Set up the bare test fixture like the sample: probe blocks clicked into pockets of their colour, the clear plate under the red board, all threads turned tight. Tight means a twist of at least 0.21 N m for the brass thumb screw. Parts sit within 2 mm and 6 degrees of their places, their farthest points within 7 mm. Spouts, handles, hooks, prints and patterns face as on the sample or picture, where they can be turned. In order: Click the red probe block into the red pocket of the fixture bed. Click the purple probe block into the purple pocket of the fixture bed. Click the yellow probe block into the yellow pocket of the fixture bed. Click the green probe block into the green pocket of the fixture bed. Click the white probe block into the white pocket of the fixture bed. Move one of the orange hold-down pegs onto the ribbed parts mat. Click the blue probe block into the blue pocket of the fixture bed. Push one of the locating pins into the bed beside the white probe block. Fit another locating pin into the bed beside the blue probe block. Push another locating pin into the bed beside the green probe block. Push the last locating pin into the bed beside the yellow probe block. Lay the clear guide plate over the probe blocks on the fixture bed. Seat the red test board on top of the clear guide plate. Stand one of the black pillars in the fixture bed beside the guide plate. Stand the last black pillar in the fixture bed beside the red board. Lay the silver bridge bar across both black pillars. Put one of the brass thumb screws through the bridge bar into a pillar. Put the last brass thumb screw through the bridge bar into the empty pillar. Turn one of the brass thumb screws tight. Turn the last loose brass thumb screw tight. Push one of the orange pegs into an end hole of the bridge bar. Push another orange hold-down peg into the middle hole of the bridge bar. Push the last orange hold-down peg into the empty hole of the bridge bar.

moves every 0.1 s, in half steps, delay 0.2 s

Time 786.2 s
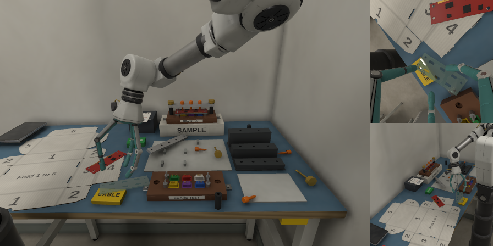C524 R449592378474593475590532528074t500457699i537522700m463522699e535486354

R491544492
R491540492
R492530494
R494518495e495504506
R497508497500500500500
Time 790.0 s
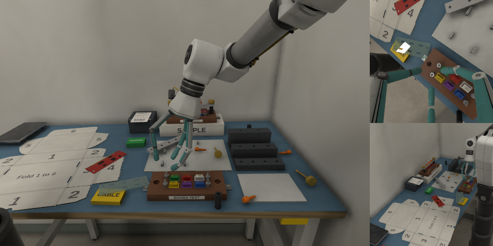C524 R488584374465594496594535503050t500469700i527516699m473516699e545469311

R518516497
R506508498
hold
hold
hold
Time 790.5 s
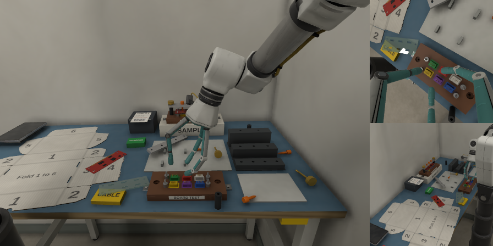C524 R496588374463593501593537498050t500469700i527516699m473516699e545467305

R496500499498500499500
R496502501494500500500
R497506503490500501500
R499508502485500500500
R499508502485500500500
R499508502487500500500
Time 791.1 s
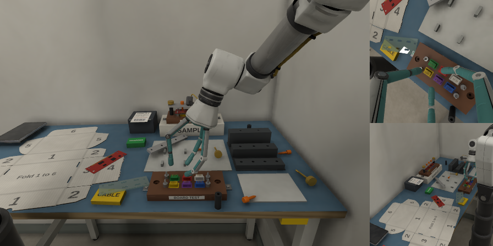C524 R496589374463593498593537496050t500469700i527516699m473516699e545468307

R498504501
hold
hold
hold
R498500499498500501500
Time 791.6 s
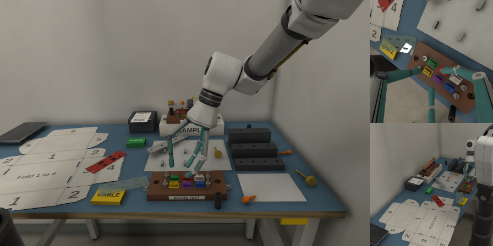C524 R496591375463593492593536494050t500469700i527516699m473516699e545471312

R498500499496500501500
R498502501
R500502500496500499500
R498504501496500499500
R498506499
R498510499
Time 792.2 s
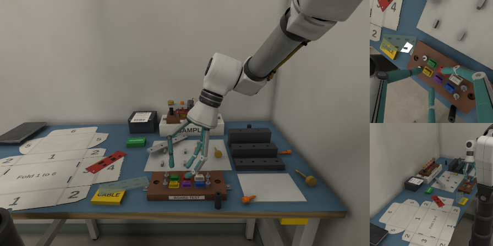C524 R497591375463592490593537493050t500469700i527516699m473516699e545471313

R497512497
R497514497
R498512499
R498510499
R498506499
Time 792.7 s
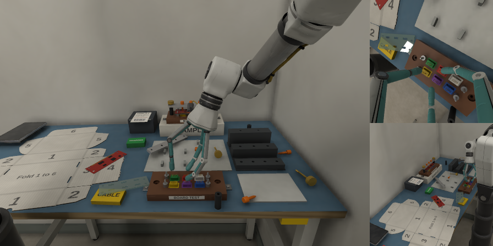C524 R496594375463592488593537492050t500469700i527516699m473516699e545473315

R498504499
hold
hold
hold
R493490498500498500500
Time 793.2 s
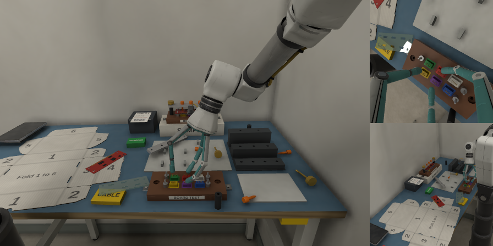C524 R497595375463592488593537492050t500469700i527516699m473516699e545473316

R485482498500496500500t500497500i502501500m498501500
R467472502499492498500t500492500i507503500m493504500
R444466502499486498500t500488500i510505500m490506500
R418466504501480496500
R394472503499476496500m495502500e495514554
R380480503499474496500e491520574
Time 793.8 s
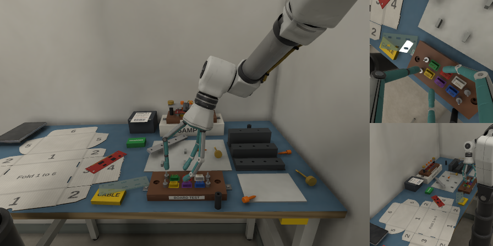C524 R493592375464592487593536496064t500461700i533519699m467519700e545473317

R371488503499472496500e486524592
R370498504499472496500
R371504501498472499500
R377510501498474499500
R387514500498476499500
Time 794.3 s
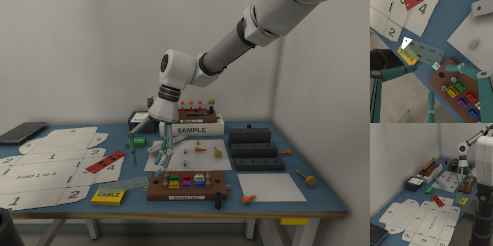C524 R470589376469593480593534513073t500457700i537521699m463521699e543478332

R410514500498480499500
R433512499498484501500
R462506499500490500500
R481502499
hold
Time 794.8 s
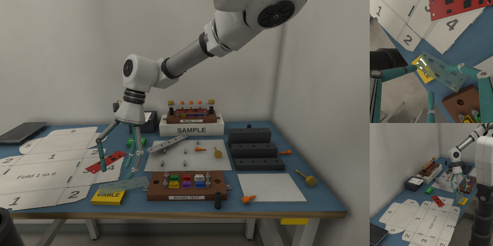C524 R449592376474593473590533527073t500457700i537521699m463521699e535485353

hold
hold
R495508497
R494520495
R493534492
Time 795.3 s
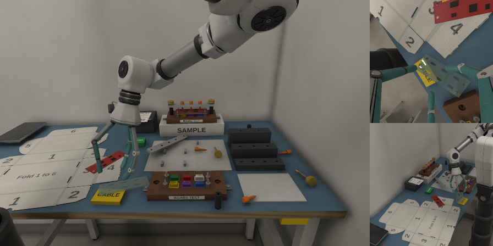C524 R447592376475593473590533529073t500457700i537521699m463521699e534486355

R493544492500498500500e492514509
R493544492
R494538493
R494528493
R496520495
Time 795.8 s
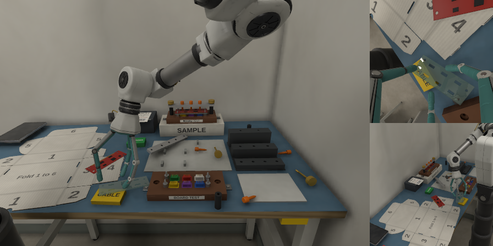C524 R446600375475593473589533530073t500457700i537521699m463521699e532489357

hold
hold
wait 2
Rt500506500i495497500m505497500
Rt500511500i490495500m510495500
Rt500504499i495497499m505497499
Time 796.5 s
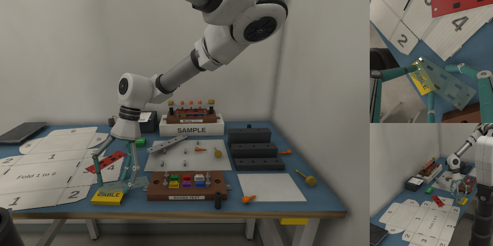C524 R446603375475593473589533530073t500457700i537521699m463521699e531491358

Rt500506498i491495498m510495498
Rt500506498i488494497m513493497
hold
hold
Rm512497498
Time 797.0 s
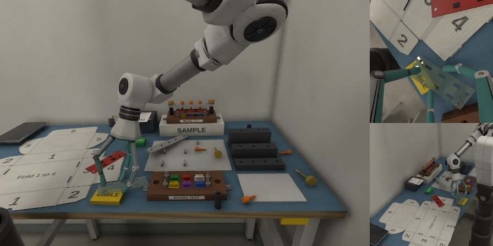C524 R446603375475593473589533530058t500468698i533516699m466517699e531491358

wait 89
R498490499
R498478499
R503460497502504499500
R511446497502508499500
R534436496507516502500
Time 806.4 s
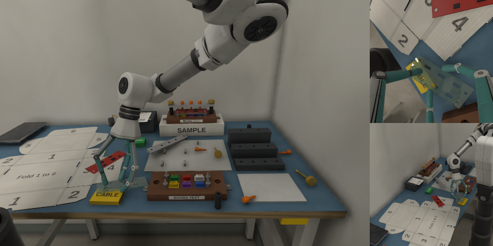C524 R446602375475593473589533530055t500471698i533514699m467515699e532491358

R555430496509524503500
R580434495512530505500
R598444491512534505500
R612458491512532505500
R621470493512532505500
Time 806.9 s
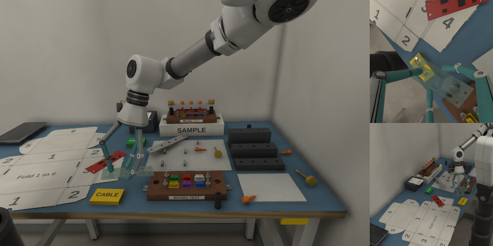C524 R454590375470594481592533521055t500471698i533514699m467515699e540482343

R624482494511528503500
R622490495509526503500
R613502495509520502500
R603512494506514500500
R580518497504508501500
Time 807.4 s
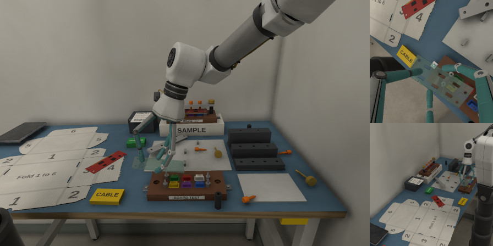C524 R478585375465593495593536503055t500471698i533514699m467515699e545471314

R558516497502506499500
R533510498
R514504498
hold
hold
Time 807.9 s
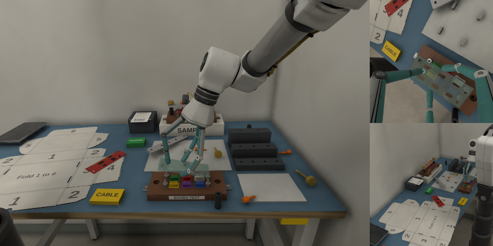C524 R494588374464593500593536498055t500471698i533514699m467515699e545468306

R498498499
hold
hold
hold
hold
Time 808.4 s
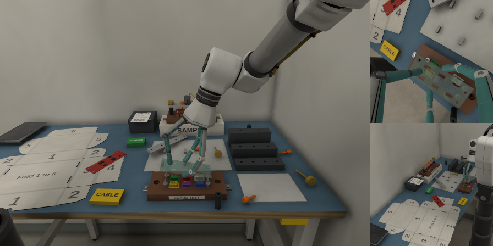C524 R495588374464593501593536497055t500471698i533514699m467515699e545468306

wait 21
R495502497501500496500
R493506498499500490500
R491514498499500482500
R490518501497500478500
R492518500497500478500
R492516500498500480500
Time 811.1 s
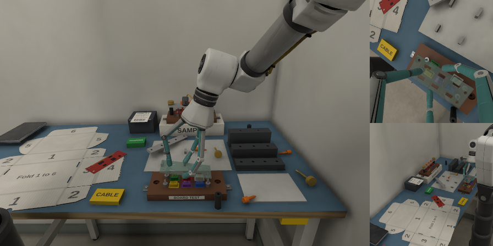C524 R495589374468595500595532497055t500471698i533514699m467515699e545468307

hold
hold
hold
hold
hold
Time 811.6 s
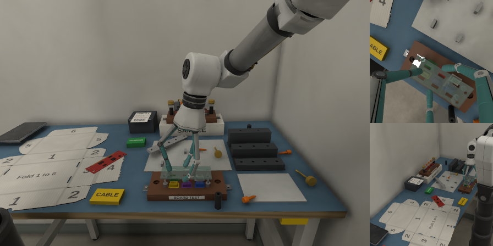C524 R494593374480598499598520497055t500471698i533514699m467515699e545471312

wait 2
R498498499501500498500
R498500499
R497502497
R497504497501500498500
R497506497
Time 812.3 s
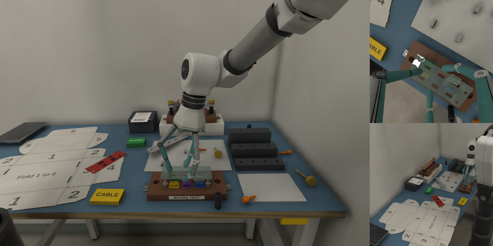C524 R495593375480598499598520497055t500471698i533514699m467515699e545471312

R498508499
R498510499
R498512499
R497514497
R497514497
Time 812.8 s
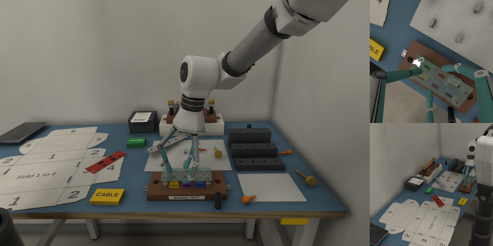C524 R495595375481598500598519497055t500471698i533514699m467515699e545471313

R497510497
R498506499
R498502499
hold
hold
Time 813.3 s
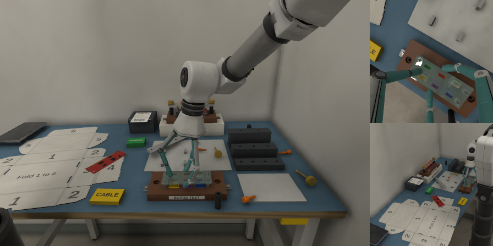C524 R495598374481598500598519497055t500471698i533514699m467515699e545472314

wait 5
Rt500498501i490499499m510499499
Rt500492501i497503500m503503500
Rt500487502i504507501m497506501
Rt500488501i505507500m495507500
Ri505507500m495506500
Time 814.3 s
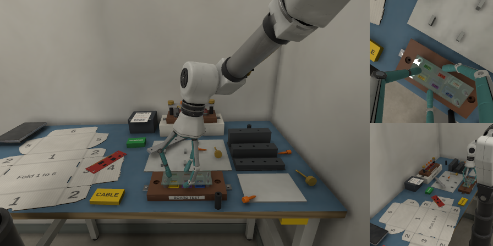C524 R495598374481598500598519497060t500466699i534516699m466516699e545472315

Rt500497500i503503500m497503500
Ri501501500m499500500
Rt500498500i501500500m499500500
R497492497t500497500i502501500m498501500
R497484497
R498476499
R498472499i501500500
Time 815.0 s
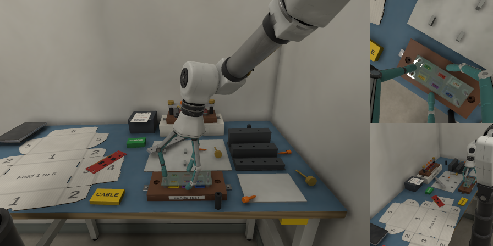C524 R495598374481598500598519497078t500454700i539523699m460523699e545472315

R496476499
hold
hold
hold
hold
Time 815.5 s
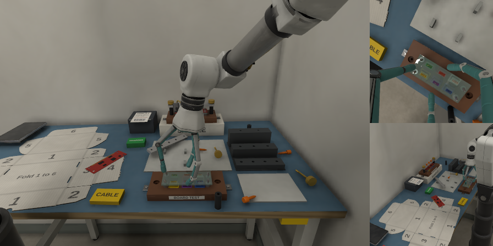C524 R495594374481598500598519497081t500453700i541524699m459523699e545471312

R496492499500502500500
R494484502499506498500t500503500i498499500m502499500
R485476507499514498500t500505500i496497500m504498500
R476474509499524496500t500505500
R465476515498534494500t500504500i496498500m504498500
R458480519498542494500t500505499i494497499m506497499
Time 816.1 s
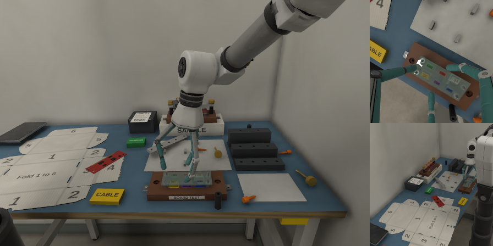C524 R494591375482598501598518492075t500457700i538522699m462522699e545470312

R451484525498548494500t500501500i498499500m502499500
R447488524498550494500
R442490528498550494500e498512555
R440490529498550494500
R438492531498550494500
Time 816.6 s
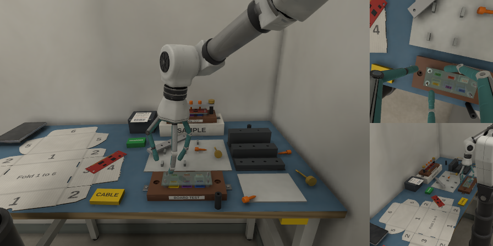C524 R485588380486599504592514463067t500460700i534520699m466520699e545472317

R436492532500552494500
R434494530500552494500
R435494532503552495500
R433498533503550495500
R431498533503550497500
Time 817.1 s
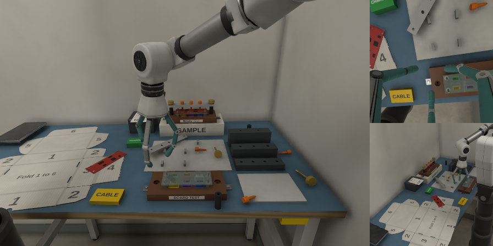C524 R473587387492599507573510433067t500460700i534520699m465520699e543476333

R431500533503550497500
R431500533503552497500
R431502533503552497500
R429502534504552499500
R431502533506550498500e455532572
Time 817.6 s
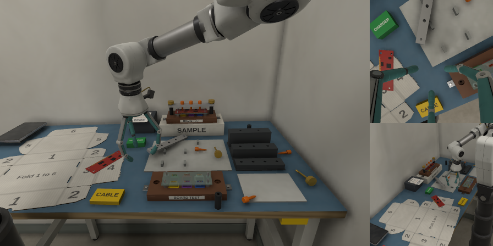C524 R460587394498599511545511411067t500460700i534520699m465520699e537483350

R431504533506550498500e450532571
R433504533508550498500
R435506532508550500500
R435508532508550500500
R438508529508550500500
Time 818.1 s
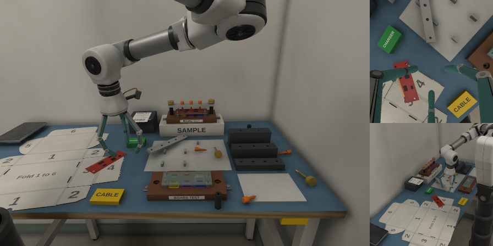C524 R447589402504599514511514402067t500460700i534520699m465520699e527490366

R438510529508550500500
R440510529509550502500
R443512526511550501500
R447512524511550501500e447534533
R450512521511548501500
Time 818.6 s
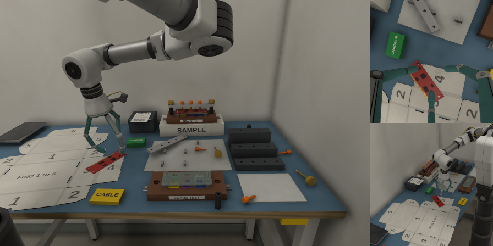C524 R435591409509598517476519405067t500460700i534520699m465520699e514499377

R456510521511544501500
R463508517509536502500
R474506510507526502500
R485504505504516501500
hold
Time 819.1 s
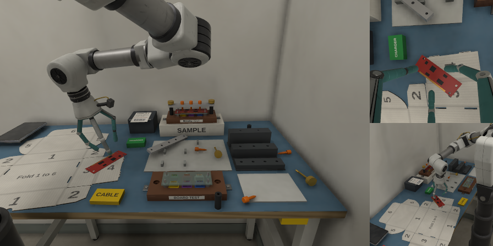C524 R427593414514597520448525418067t500460700i534520699m465520699e503506383

hold
hold
hold
R498508499
R500520500
R501536504
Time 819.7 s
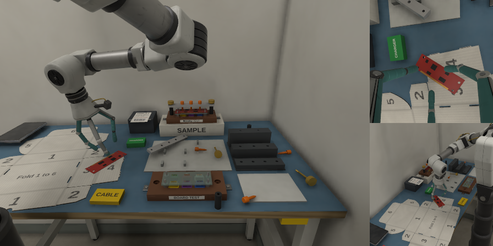C524 R426594415515597521444526421067t500460700i534520699m465520699e501508384

R504546505
R504546505502500499500
R503540503
R502530501
R500520500
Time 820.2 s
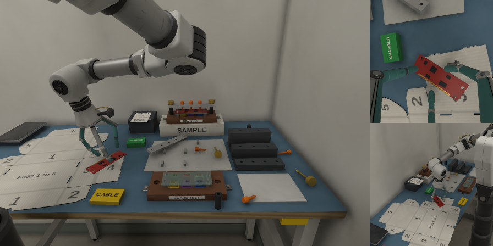C524 R427602416515597521444526421067t500460700i534520699m465520699e500511383

hold
hold
Ri500501501
Rm499501501
Ri500502501m498501501
hold
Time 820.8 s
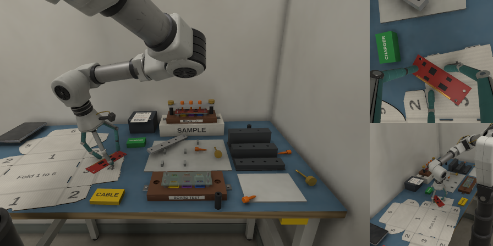C524 R427605416515597521444526421067t500460700i535519699m466519699e500512382

hold
Rm498502501
R500502500t500506500i495499501m504498501
Rt500511500i490495500m509495500
Rt500503499i495498499m505498499
Rt500507498i489494498m511494498
Rt500510498i487493497m514492497
hold
Ri488496498
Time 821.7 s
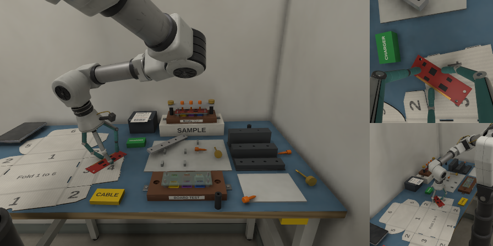C524 R427605416515597521444526421052t500467699i528515698m472516699e500513382

hold
hold
Rt500494502i496504501m503504501
Ri495504501m504505501
Ri495504501
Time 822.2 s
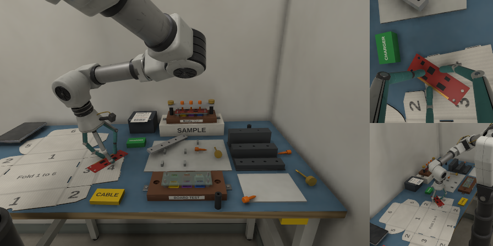C524 R427605416515597521444526421042t500477698i528511699m473511699e500513382

R497500497i494504500m505504500
Ri493504500m506503500
R497500497
R499494496500496500500i492503499m507503499
R502486493498494501500
R512474490496486499500i491502499m508501499
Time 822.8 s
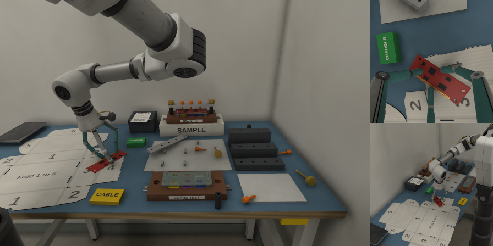C524 R427605416515596522444526421047t500472699i528514700m473515700e500512382

R519462486494478500500i491500498m509499498
R530456481494466500500i491499498m510498498
R539456476492458502500i490498498m511497498e564446477
R544458474492454502500i490497498
R550460470490452503500i489496497m512496497
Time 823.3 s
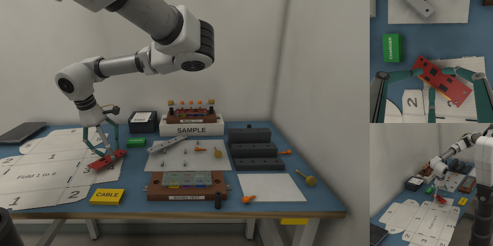C524 R430599414512597520456523413050t500472699i527518701m472518700e505508381

R552464470490452503500m512496497
R553466469492452502500i488496497m513495497
R555468467492450502500i487496497
R556470464495450504500m514496497
R558472464495450504500i486496497
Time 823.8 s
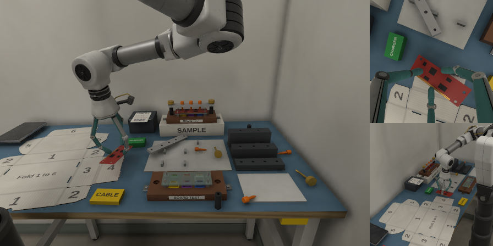C524 R441592408504598517488518402048t500472699i527516700m472515700e519497373

R560476463495452504500m515497497
R562478463495452506500i485496496
R564480462497452505500i484496496m516497496
R564482462499450504500
R564482462500450506500i483497496m517497496
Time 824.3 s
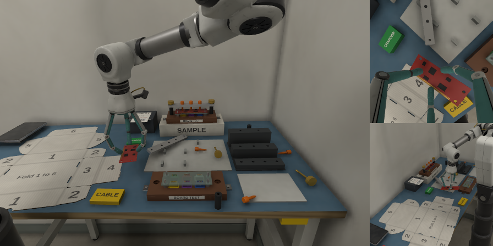C524 R453587400495599514522514403047t500472699i528514700m473514700e532488359

R564486462500450506500i482497496
R564488462500450506500m518497496
R562490463502450506500i481497496
R562490464502452508500m519496495
R562492464504452507500i480497495m520496495
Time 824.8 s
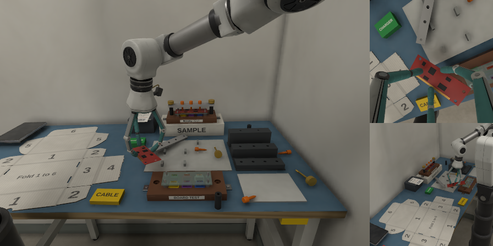C524 R466584393487599510553516417047t500472699i528514700m473514700e541480340

R562494464504452507500i479497495
R560496463506450507500m521496495
R558498464507450508500i478498495
R557500466507450508500m522496494
R555502467507452508500i477497494
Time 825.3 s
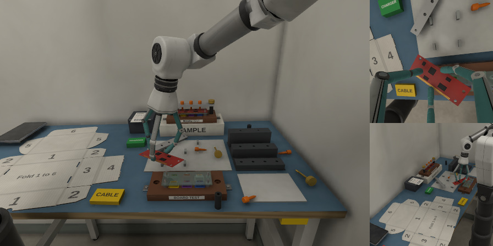C524 R478583385479598507577521440047t500472699i528514700m473514700e545473322

R553502469509452510500i476497494m523496494
R552504470509452510500
R550504470511452509500i475497494m524496494
R546506474511454509500
R537512476509458510500i474497493m525496493
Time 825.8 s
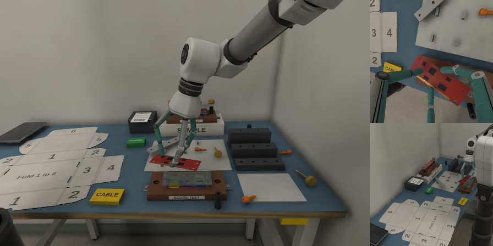C524 R489584379471596504591529470047t500472699i528514700m473514700e545469309

R530518481509466508500
R519520488506476505500i473497493m526496493
R510518493505486503500i472497493
R503512495m527496493
Ri471497493m528496492
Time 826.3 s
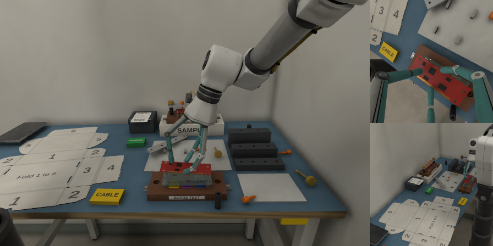C524 R496587375465594501594535495047t500472699i528514700m473514700e545467305

Ri471497492
Ri470496492m529496492
hold
Ri469495491m530496491
R496500499499498498500
R496502499499498496500i468495491m531496491
R494506500498498494500
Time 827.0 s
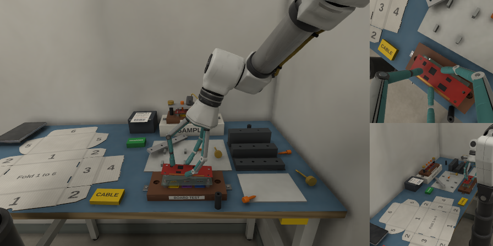C524 R497589374464593501593536497048t500472699i528515700m473514700e545467306

R491510498500496494500i467495490
R491512498500496492500m532495490
R493512498i466494490m533495490
R495512497
R497512497499498498500i465494489
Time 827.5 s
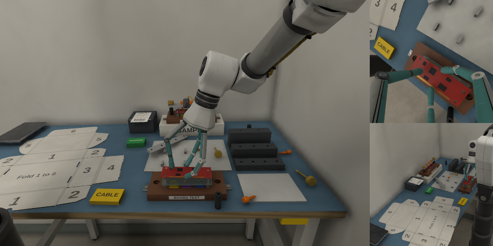C524 R496591374468595500595532499048t500472699i528515700m473514700e545469308

R498512499m534495489
R498510499i464494489m535495489
R498510499i463493489
R497508497i463493488m535495489
R497506497
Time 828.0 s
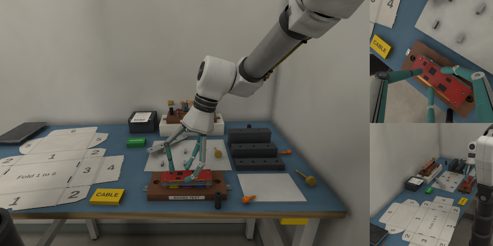C524 R496594374469595499595531500046t500472699i527515700m474514699e545470310

Ri475494490m486501505
Ri478494492m483506506
Ri480494493m474504508
Ri482494494m484504505
Ri483494494m483503505
